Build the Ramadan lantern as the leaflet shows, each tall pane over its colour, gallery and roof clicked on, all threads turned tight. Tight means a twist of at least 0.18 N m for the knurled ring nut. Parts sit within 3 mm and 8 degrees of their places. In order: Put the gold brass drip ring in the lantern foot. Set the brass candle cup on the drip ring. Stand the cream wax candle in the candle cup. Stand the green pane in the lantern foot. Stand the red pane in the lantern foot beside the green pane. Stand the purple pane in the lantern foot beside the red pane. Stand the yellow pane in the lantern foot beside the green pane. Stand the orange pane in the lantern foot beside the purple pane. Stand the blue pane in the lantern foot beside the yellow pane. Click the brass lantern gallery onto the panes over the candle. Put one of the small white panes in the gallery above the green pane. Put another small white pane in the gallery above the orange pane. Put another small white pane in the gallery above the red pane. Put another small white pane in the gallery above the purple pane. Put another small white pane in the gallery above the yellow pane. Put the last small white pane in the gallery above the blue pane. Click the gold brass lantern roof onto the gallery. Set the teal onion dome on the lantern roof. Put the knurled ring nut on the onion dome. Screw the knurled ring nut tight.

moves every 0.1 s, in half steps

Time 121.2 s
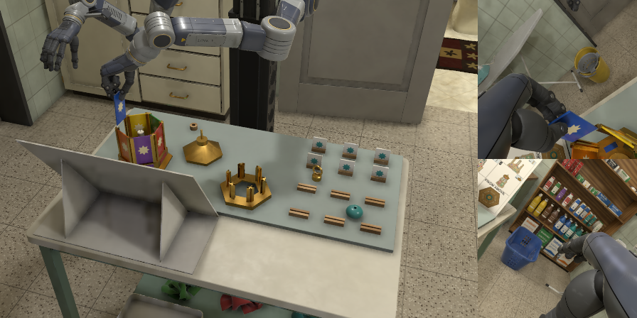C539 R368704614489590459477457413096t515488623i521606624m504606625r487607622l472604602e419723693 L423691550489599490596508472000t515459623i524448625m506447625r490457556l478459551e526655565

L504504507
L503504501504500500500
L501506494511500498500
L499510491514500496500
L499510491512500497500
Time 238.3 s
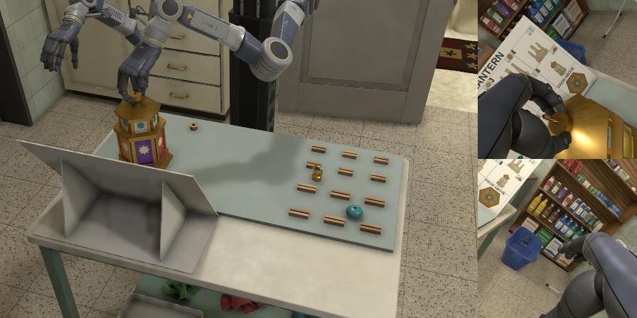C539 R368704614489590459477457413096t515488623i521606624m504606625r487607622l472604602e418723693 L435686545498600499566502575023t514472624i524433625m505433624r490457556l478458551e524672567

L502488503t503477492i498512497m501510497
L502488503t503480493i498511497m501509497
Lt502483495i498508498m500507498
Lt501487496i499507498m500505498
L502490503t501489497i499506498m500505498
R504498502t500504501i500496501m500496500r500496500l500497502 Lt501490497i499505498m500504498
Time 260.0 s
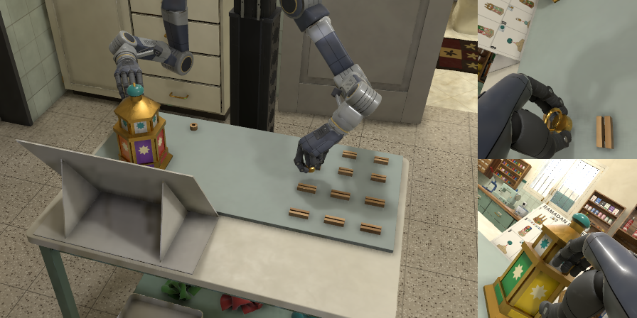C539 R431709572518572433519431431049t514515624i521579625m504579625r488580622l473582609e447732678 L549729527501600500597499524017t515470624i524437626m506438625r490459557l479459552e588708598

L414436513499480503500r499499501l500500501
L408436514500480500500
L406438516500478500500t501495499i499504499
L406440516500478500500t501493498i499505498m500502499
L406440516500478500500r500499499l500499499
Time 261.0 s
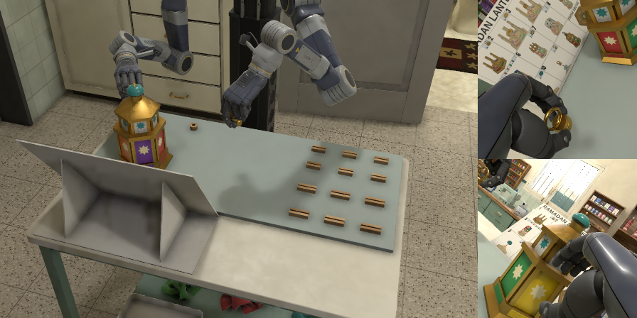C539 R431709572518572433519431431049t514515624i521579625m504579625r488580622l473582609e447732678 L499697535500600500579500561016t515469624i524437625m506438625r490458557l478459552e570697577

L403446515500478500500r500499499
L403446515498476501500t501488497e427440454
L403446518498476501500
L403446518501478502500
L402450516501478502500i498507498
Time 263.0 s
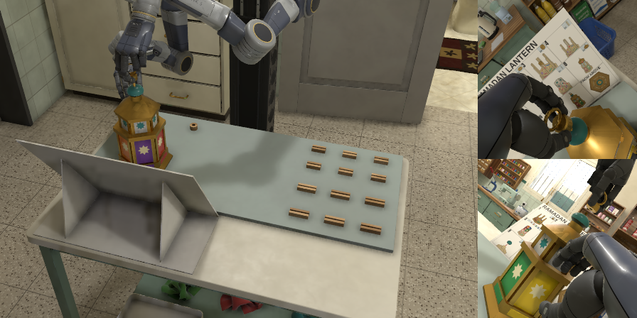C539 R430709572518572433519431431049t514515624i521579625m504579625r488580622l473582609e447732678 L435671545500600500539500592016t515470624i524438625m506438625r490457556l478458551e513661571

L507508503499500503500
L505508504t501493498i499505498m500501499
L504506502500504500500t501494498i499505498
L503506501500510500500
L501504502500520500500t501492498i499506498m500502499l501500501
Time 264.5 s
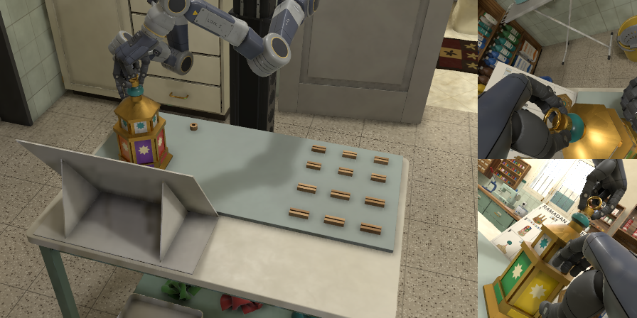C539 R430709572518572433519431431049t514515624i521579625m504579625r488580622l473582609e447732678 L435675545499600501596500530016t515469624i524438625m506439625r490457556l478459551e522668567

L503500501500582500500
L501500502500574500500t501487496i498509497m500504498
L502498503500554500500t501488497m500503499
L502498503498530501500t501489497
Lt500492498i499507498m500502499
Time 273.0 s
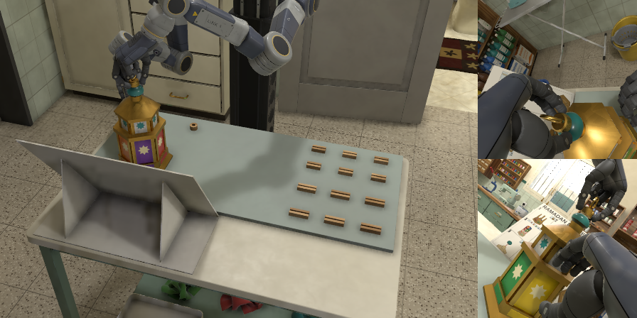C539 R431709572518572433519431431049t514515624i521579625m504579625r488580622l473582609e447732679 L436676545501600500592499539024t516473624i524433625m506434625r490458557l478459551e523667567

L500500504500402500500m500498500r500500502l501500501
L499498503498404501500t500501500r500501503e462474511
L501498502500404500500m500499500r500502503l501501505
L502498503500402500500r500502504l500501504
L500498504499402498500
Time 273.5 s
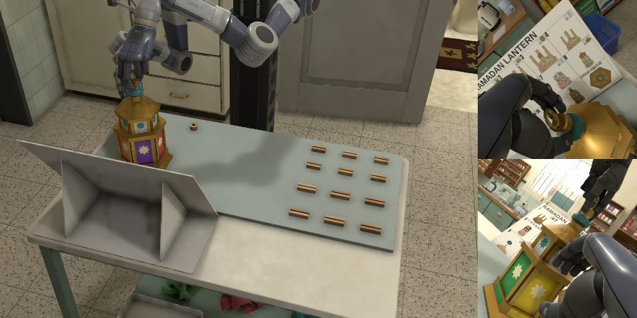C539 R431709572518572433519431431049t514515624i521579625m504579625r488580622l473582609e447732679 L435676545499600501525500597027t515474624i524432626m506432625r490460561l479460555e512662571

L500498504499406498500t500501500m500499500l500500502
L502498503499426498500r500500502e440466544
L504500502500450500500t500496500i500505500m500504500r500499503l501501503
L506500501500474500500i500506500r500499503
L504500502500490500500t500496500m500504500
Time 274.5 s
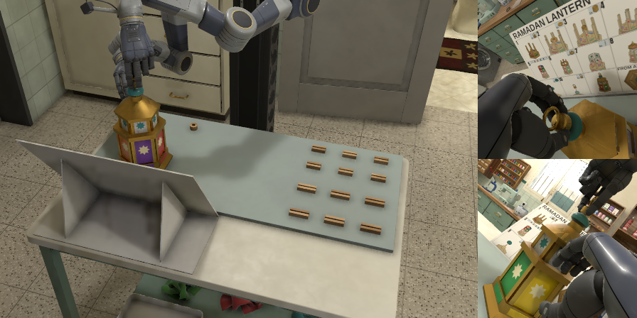C539 R430709572518572433519431431049t514515624i521579625m504579625r488580622l473582609e447732679 L435676545500600500479500598014t515467623i524437625m506439623r490460563l479461557e501657578

L504498500500584500500t503479492i497515495m500508497r500500497e569524453
L504498500502594499500t504478492r500500497l500500498
L503498501503594501500t504479492i498513496r500500497l500500498
L503498501501594502500t502481493i498512496m500505498l500500498
L501498502501594502500t501486495i499510497m500503499r500499497l500499498
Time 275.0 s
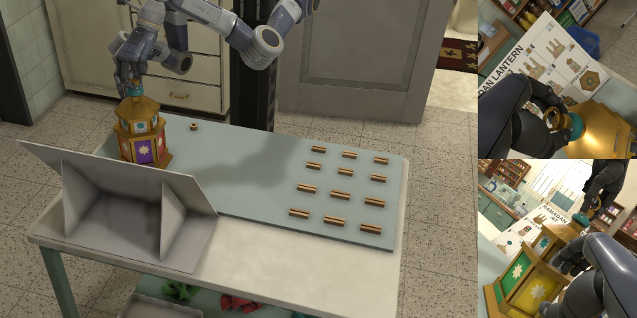C539 R431709572518572433519431431049t514515624i521579625m504579625r488580622l473582609e446732679 L436676545500600500560500580014t515468623i524437625m506439624r490460559l479461553e519665568

L501498502500594500500t501492498i499507498m501500500l500499498
L501498502500596500500m501501500
L501498502500596500500t502490497i498509497r500499499l500499499e506494499
L501500502501590502500t502489496m500503499
L502498503501572502500t502488496r499499499l500499499
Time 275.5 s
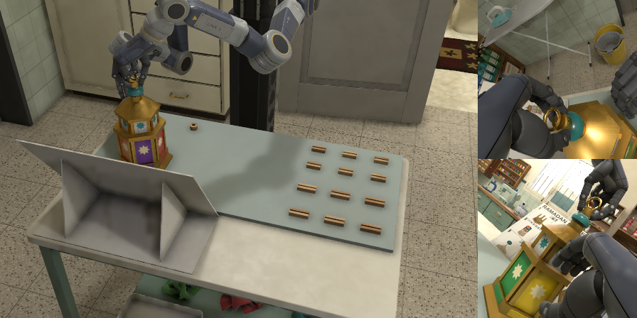C539 R431709572518572433519431431049t514515624i521579625m504579625r488580622l473582609e447732679 L435676544500600500600500505016t515468624i524437625m506438624r490459557l478459551e522665567

L502498503498548501500t501490497i499507498
L502498503498514501500t500497500i500502500m500501500r500500501
L502498503500480500500t500501500i500499500m500499500r501500501l500501501
L504498502499444498500t500502500i500498500m500497500
L505500504499416498500t501503500i500496500m500496500
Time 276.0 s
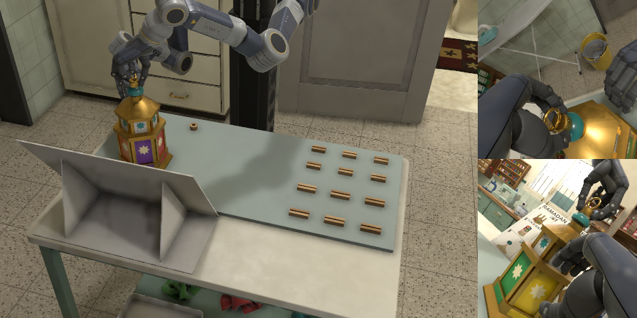C539 R431709572518572433519431431049t514515624i521579625m504579625r488580622l473582609e447732679 L435676544500600500600500505019t514470624i524435626m506437624r491458557l478460551e522666567

L503500505500406500500t501503500i500496500m500496500
L501498502500404500500e498494501
L499500503500402500500r500501500
L500498504500402500500t500501500r499500503l501501504
L500498504500404500500m500499501r499501504l501501503
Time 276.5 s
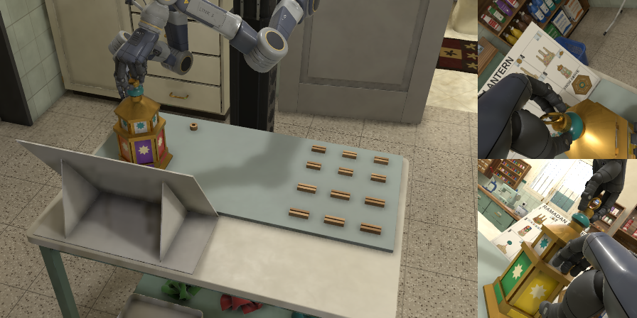C539 R431709572518572433519431431049t514515624i521579625m504579625r488580622l473582609e447732679 L436676545500600500558499582026t515473624i524431626m506433624r491459558l478460553e519664568

L501498502500404500500t500502501l501501506e437464527
L501498502500402500500m500499501r500500502
L502498503499406498500r500500502
L503498505499426498500r500500502l500500502
L502498503499450498500r500500502
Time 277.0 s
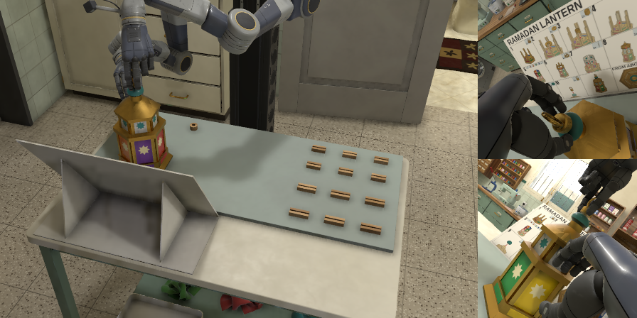C539 R430709572518572433519431431049t514515624i521579625m504579625r488580622l473582609e446732679 L435676545500600500477500597029t515475625i524431626m506432625r490459563l479461559e501656579

L504500502500476500500r500500502
Lr500500502
L504500500500500500500
Lr500500501
L502498503500500500500
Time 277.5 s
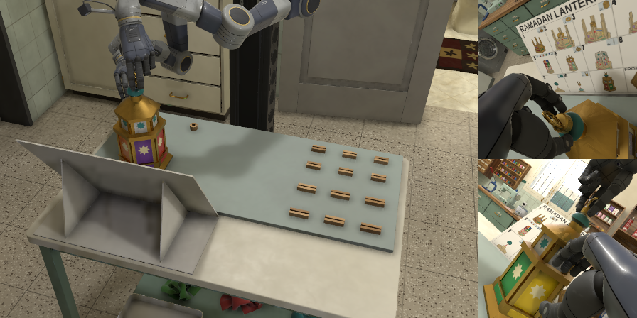C539 R431709572518572433519431431049t514515624i521579625m504579625r488580622l473582609e446732679 L436676545500600500467500594029t515475625i524431626m506432625r490460565l479461559e498655581

L502498503t500494500i499505500m500505500
L501498502500498500500i499506500
L500498500500496500500t500497500i500503500m500502500
L501498502498500501500t501489497i500505498m500504498r500500499l500500499
L504498502498506501500t502483494i499508497m500507497r500500497l501500497
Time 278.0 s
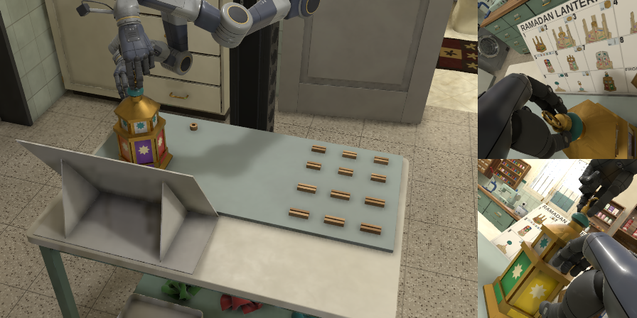C539 R430709572518572433519431431049t514515624i521579625m504579625r488580622l473582609e446732679 L435676545500600500466500594019t515470625i524436625m506436625r490460565l479461559e498654582

L503498501500518500500t501483494i499509497m500508497
L503496501500536500500t501481493i498511497m500508497r500500497l501499497
L504496500500562500500t502479492i498512496m500509496r500500497l501499497e555518459
L504496500501582502500
L504498500501590502500t503480493i498511497r500500497l500500498
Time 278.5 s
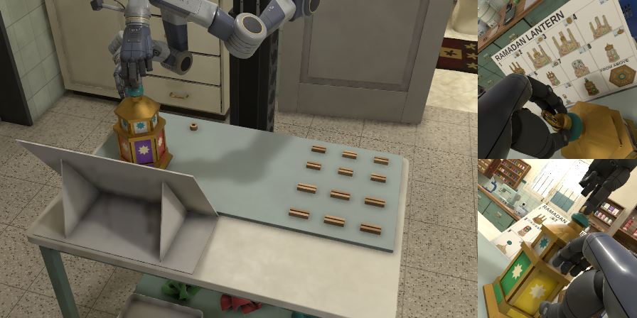C539 R430709572518572433519431431049t514515624i521579625m504579625r488580622l473582609e447732679 L435676545500600500509500600015t515468624i524437625m506438624r490460561l479460555e509659573

L503496501500594500500t502481493i498510497m499507497l500500498
L503496501500594500500t502482494r500499497l500500498e561524474
L502498499501594502500t501484495i499509497m500506498l500499498
L502498499501594502500t501485495m500505498
L503498501500594500500t501486495i499508497r499499499
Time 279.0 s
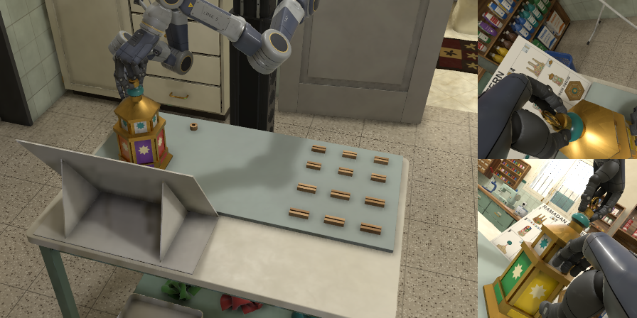C539 R431709572518572433519431431049t514515624i521579625m504579625r488580622l473582609e447732679 L435676545500600500583500556015t515468624i524436625m506438624r490459557l479459552e523666567

L501498502500592500500i499508498m500504499l500499499
L500498500500588500500t500487496r500499499
L501496502501572502500t501483494i499510497m500505498r500499499
L501496502501546502500t501487496i499507498
L501498502500512500500t500495499i499502499m500502499
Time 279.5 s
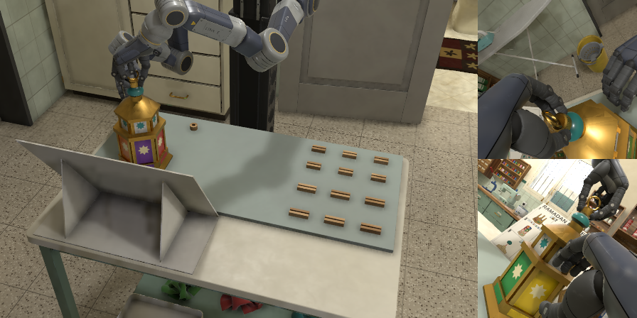C539 R430709572518572433519431431049t514515624i521579625m504579625r488580622l473582609e447732679 L435676544500600500599500490015t516468624i524436625m506438624r490458556l478458551e520664568

L502496503500482500500t500501500i500499500m500499500r500501501
L502498503499446498500t500502500i500497500m500497500e522510494
L502498503499418498500t500503500i500496500m500496500
L503498505500408500500m500496500
L502498503501406502500t501502499
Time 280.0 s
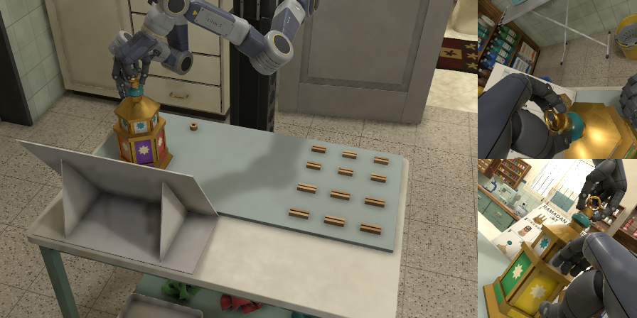C539 R431709572518572433519431431049t514515624i521579625m504579625r488580622l473582609e447732679 L436676545501600500591500542023t515472624i524432625m506434624r490459557l478458551e524666567

L499500503500404500500t501502500r500500502l500501501
L499500503500404500500t500502500m500499500r500500504l500501503e461474512
L500498504500404500500t500502501m500498501r500501503l501503504
L502498503499404498500r500501506l501501505
L502498503499404498500
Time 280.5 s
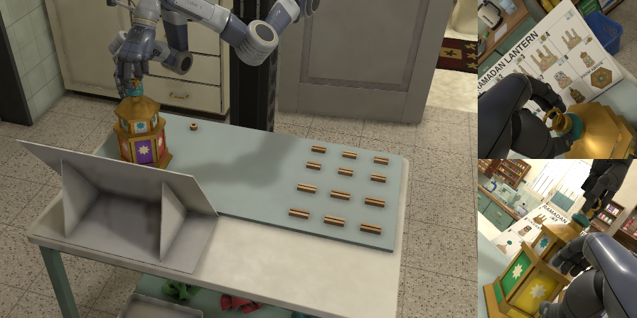C539 R430709572518572433519431431049t514515624i521579625m504579625r488580622l473582609e447732679 L435676545500600500524500597028t515475624i524432625m506432625r490460561l479461555e512660571

L502498503500408500500r500500504l500500503e425462546
L502500503500428500500r500500502
L504500502499452498500t500495500i500503500m501504500l500500502
L504500502499474498500t500494500i500504500m501505500r500500501
L504498502500488500500i500504500m500505500
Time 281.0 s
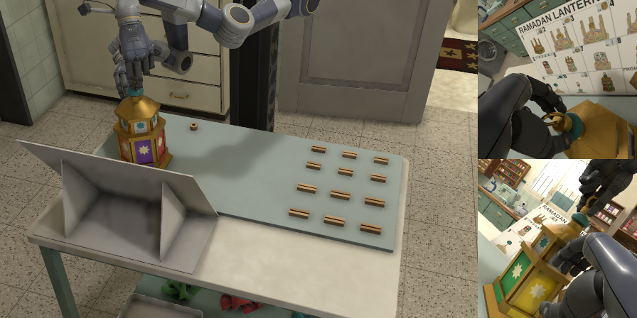C539 R430709572518572433519431431049t514515624i521579625m504579625r488580622l473582609e447732679 L435676545500600500467500594022t515471625i524434625m507434625r490460566l479461559e498654581

L504498502500498500500t500499500i500499500m500501500
L504498502500506500500t500492497i499503499m500503498r500500499l500500499
L503500501500520500500t501486495i499506498m500505497r500500497l501500497
L503500501500536500500t500490497i499505499
L503498501500560500500t501486496i499507498m499506498r500500497l501499497
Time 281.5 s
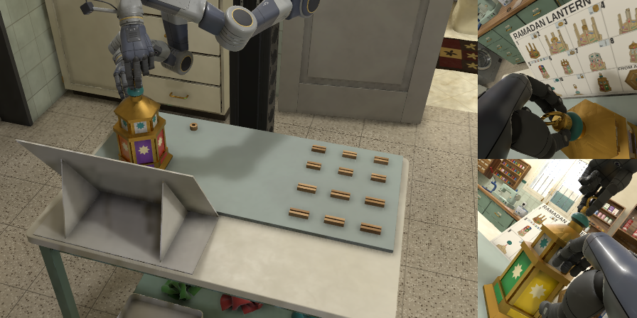C539 R430709572518572433519431431049t514515624i521579625m504579625r488580622l473582609e447732679 L435676545500600500475500597017t515468624i524435625m506437624r490460564l479461557e502656578

L502498499501582502500t502480493i499510497m499509497r500500497e572526453
L503498501501592502500t502478492i499511497r500500497l500500498
L503498501500594500500t503476490i498512496m500509496r500500497l500500498
L502498499500594500500t503475489i498513496m500509496r500500497l500500498
L500498500500592500500t503473489i498515495m500511496l500499498
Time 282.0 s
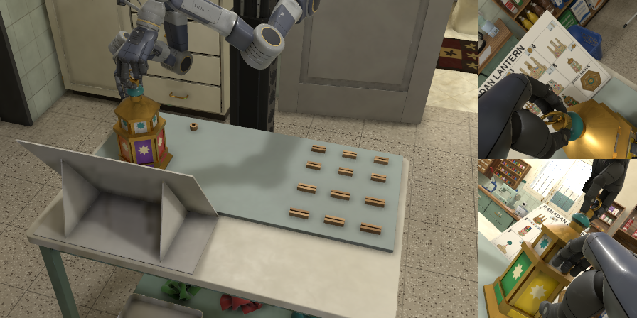C539 R431709572518572433519431431049t514515624i521579625m504579625r488580622l473582609e446732679 L436676545501600499559500581014t515467623i524436625m506439624r490460559l479460553e519664568

L500498500503592501500t503475490m500510496r500499498l500499498
L501498502503594501500t502476491i498514496m500508497e522508494
L501498502500594500500t502480493i498511497m500506498r499499499l500499499
L499498503498590501500t502483494i498509497m500505498r499499499
L499498503500570500500t501486496i498508498m500503499
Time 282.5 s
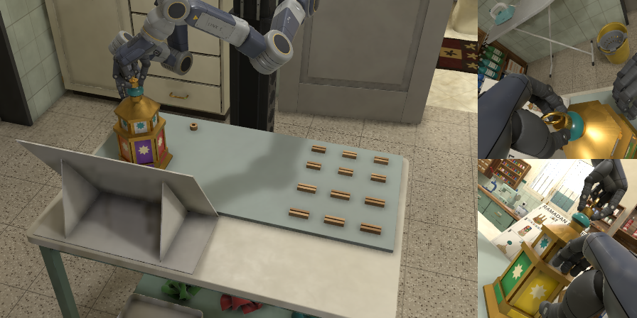C539 R431709572518572433519431431049t514515624i521579625m504579625r488580622l473582609e447732679 L436676544500600500600500508014t515467624i524436625m506439624r490459557l478458551e523665567

L500498504500546500500t501491497i499505498m500502499
L500498504500514500500t500496499i500502500m500501500
L502498503500482500500t500500499i500499500m500499500
L503498505499444498500t500501500i500498500m500498500
L503498505499416498500t501502500i500496500m500497500
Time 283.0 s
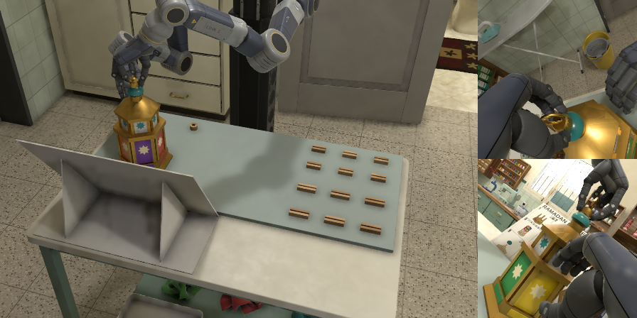C539 R431709572518572433519431431049t514515624i521579625m504579625r488580622l473582609e447732679 L435676545501600500600499508018t514470624i524435625m505437625r490458557l478458551e522666567

L502500503500406500500t501503500i500495500m500496500e514502496
L501500502498404501500i500498500
L501498502498404501500
L502498503500404500500t500502500m500498500r500501504l501502503
L502500503500404500500t500502500m501498500l500501502e444470520
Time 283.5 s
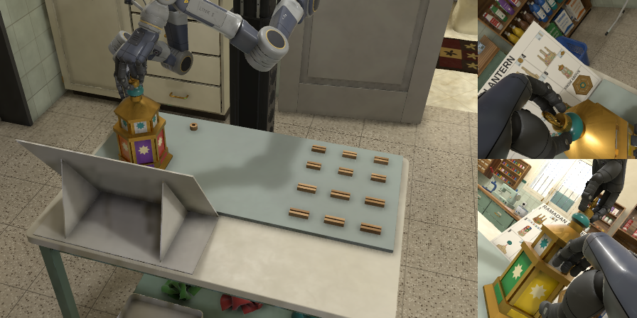C539 R431709572518572433519431431049t514515624i521579625m504579625r488580622l473582609e447732679 L436676545500600501556500583025t515473624i524431625m505433625r490459558l478459552e519663568

L501498502499404498500r500501507l500502505
L501498502499406498500t500502501m501499501
L502498503499410498500r500500504
L502498503499428498500r500500502l501500502
L505500504499450498500
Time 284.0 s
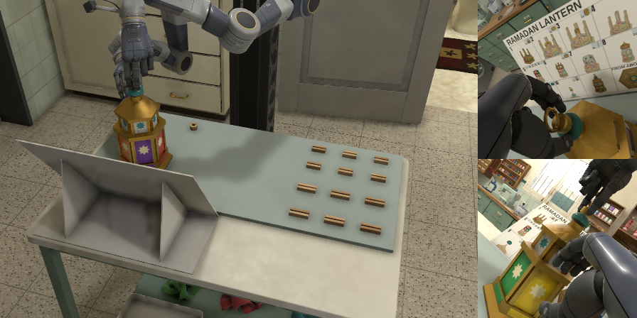C539 R430709572518572433519431431049t514515624i521579625m504579625r488580622l473582609e447732679 L435676545500600500478500598029t515476625i524431625m507431626r490460565l478461557e501655578

L506500501500474500500r500500501l500500502
L506500501500492500500l500500502
L504498502
hold
Lt500494500i500503501m500505500
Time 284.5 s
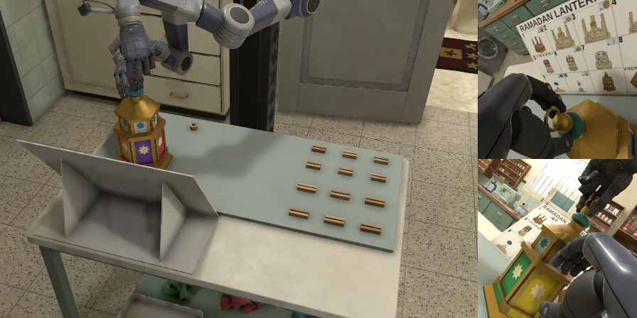C539 R430709572518572433519431431049t514515624i521579625m504579625r488580622l473582609e447732679 L435676545500600500467500594029t515476625i524431625m507431626r490460566l478461560e498654581

L503498501500498500500i500504501m500506500
Lt500494500i500505500
Lt500495499m500503499
L501500502498506501500t501489497i499506498m499505498r500500497l500500498
L501500502500522500500t501488496m499506497l501500497e523506484
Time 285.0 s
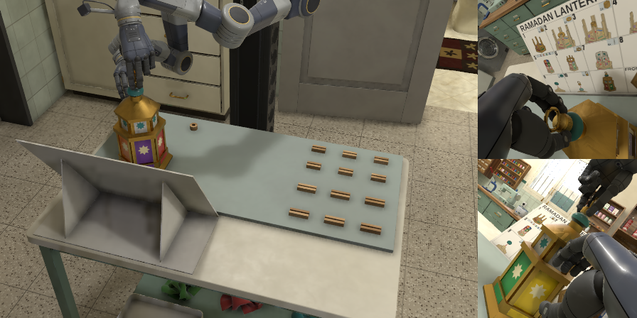C539 R430709572518572433519431431049t514515624i521579625m504579625r488580622l473582609e447732679 L435676545500600500467500594018t515469625i524435626m506437625r490460565l478461559e499654581

L503498501500542500500t501491497m500505498r500500497
L503498501500572500500r500500497l501499497
L503498501500598500500t501489497i499506498e582534450
L503498501500608500500t502486496i499508498m500505498r500500497l500500498
L503498501502608499500t502485496m500506498r500499497l500500498
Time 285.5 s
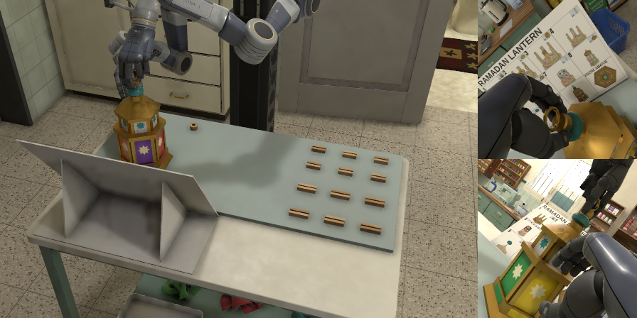C539 R431709572518572433519431431049t514515624i521579625m504579625r488580622l473582609e446733679 L436676545501600499538500593016t515468624i524436625m506438625r490460561l479460555e515661570

L503498501502610499500t502483495i499509498l500500498e557528479
L501498502501610502500t501484495r500499497l500499498
L501498502501606502500t501487496i499507498m500505498l500499498
L501498502500602500500t501492498i499505499m500503499r500499498
L500498504500584500500t501494498i499504498m500502499l500499499
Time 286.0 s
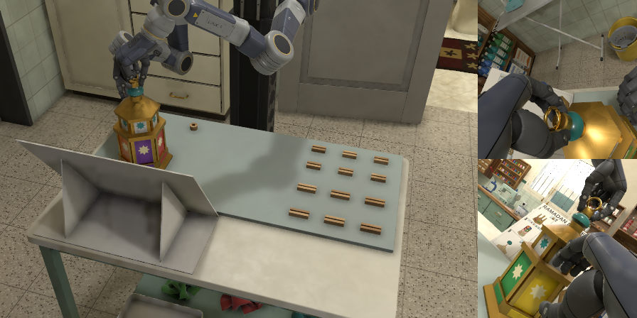C539 R431709572518572433519431431049t514515624i521579625m504579625r488580622l473582609e447732679 L435676544501600500598499518016t515468624i524436626m507438625r490459557l478459552e523666567

L500498504500558500500t501496499i499503499
L502498503498522501500t500498500i500501500m500501500
L503498505498486501500t500499500i500499500m500499500r500501501l500501501e511500495
L505498504500450500500t500501500i500498500m500498500
L505498504500422500500t500502500i500496500m500497500
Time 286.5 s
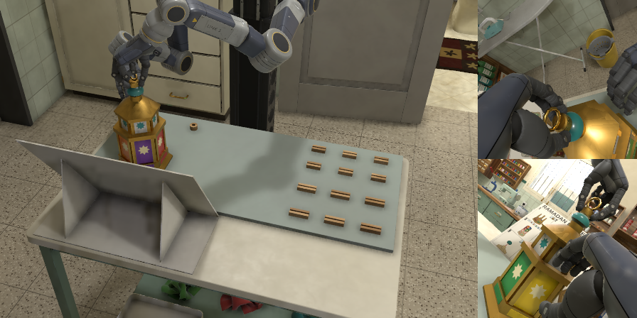C539 R431709572518572433519431431049t514515624i521579625m504579625r488580622l473582609e447732679 L435676545500600500599500510019t514470625i524434625m506436625r490459557l478459552e523665567

L502500503500410500500t501504499i500495500m500496499
L501500502500408500500t501504500i500497500m500496500r500500503l501500502
L501498502500406500500i500499500l500500503
L499498503500406500500t500502500i500501500l500501503e461472512
L500498504499406498500r500499504l500500502
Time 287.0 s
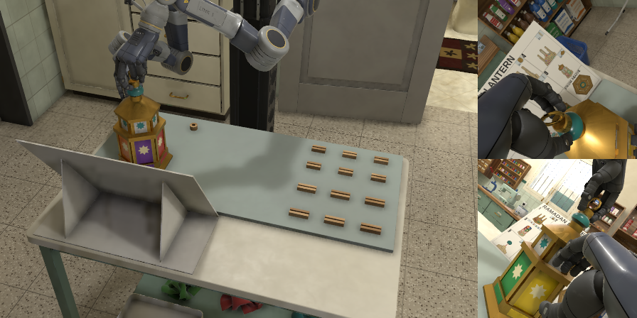C539 R430709572518572433519431431049t514515624i521579625m504579625r488580622l473582609e447732679 L435676545500600500557500582028t515474624i524431625m506432625r490459560l478460555e520663568

L502498503497406499500t500501500r500500504l500500502
L501498502498408501500r500500503
L501498502500410500500r500500502l500500502
L502500503500426500500r500500502
L502500503499450498500t500497500i500504500m500503500r500501502l501501503e455474534
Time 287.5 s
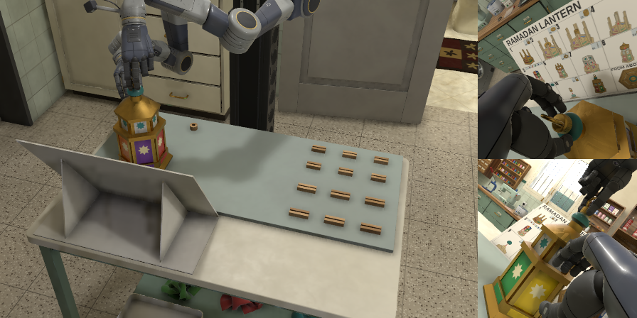C539 R430709572518572433519431431049t514515624i521579625m504579625r488580622l473582609e447732679 L435676545499600500478500598029t515475624i524431625m506431625r490459565l478460558e502656578

L506498501499472498500t500495500i500505500m500505500l501501502
L506498501500488500500i500505500
Lt500498500i499501500m500501500
L504500502500506500500t501492498i499505499m500503499r500500499l500500499
L502498503500522500500t502478492i498511496m499509496r500500497l500500497
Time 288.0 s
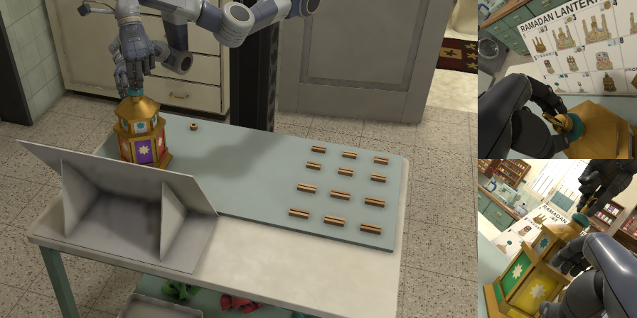C539 R430709572518572433519431431049t514515624i521579625m504579625r488580622l473582609e447732679 L435676545500600499467501594020t515470624i524435626m506436625r490460566l479461559e499653580

L503498501500540500500t503468486i498517493m499515493l501500497
L503498501500568500500t503472488m499513494r500500497
L504498500502594499500t503472488i497517494m500513494r500500497l501499498e580528451
L504498500502608499500t504474490m500510496l500500498
L503498501501610502500t504476491i497516495m500508497r500500497l500500498
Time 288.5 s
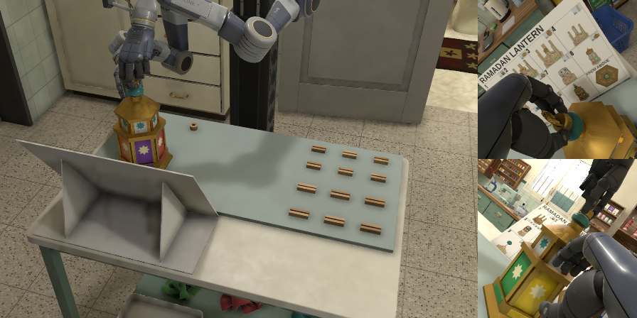C539 R431709572518572433519431431049t514515624i521579625m504579625r488580622l473582609e447732679 L436676545501600499535500594014t515467623i524436625m506440623r491460561l479460555e515660570

L501498502501610502500t503479492i498513496m500507498r500500497l500500498
L501498502500610500500t502483494i498512497m500505498l500499498
L501498502502608499500t502486495i498510497m500504498r500499498l500499498e520512495
L501498502502604499500t502490497i498508498m500502499r499499498l500499498
L501498502501586502500t502492498m500501500
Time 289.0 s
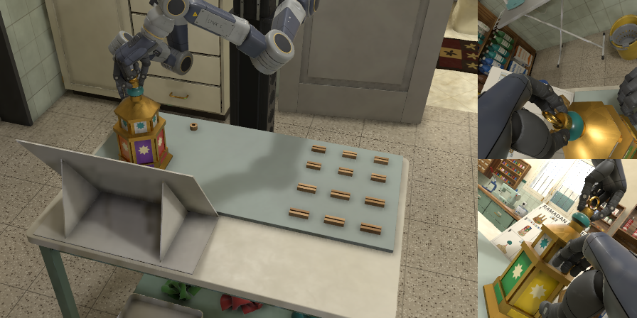C539 R431709572518572433519431430049t514515624i521579625m504579625r488580622l473582609e447732679 L436676544501600500598499520015t515467623i525435626m506439624r490459558l479459552e524665566

L500498504501560502500t501493498r500499499
L502498503498524501500t500496499i500503499m500501500
L502498503498492501500t500499500i501499500m500499500r500500501l500500501
L503498505499454498500t500501500i500497500m500498500r500501501e517504494
L503498505501424497500t500502500i500496500m500497500
